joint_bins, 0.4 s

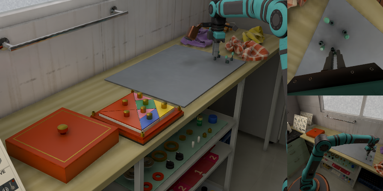R joints 41 22 83 0 75 -84, 674 -523 850, 0 1 -100, -69 72 1, 11. Base. Camera -25 1103 1507, 51 -73 -46, -82 -57 1

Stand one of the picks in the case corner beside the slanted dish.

128 127 124 128 133 128 0 128 128 128
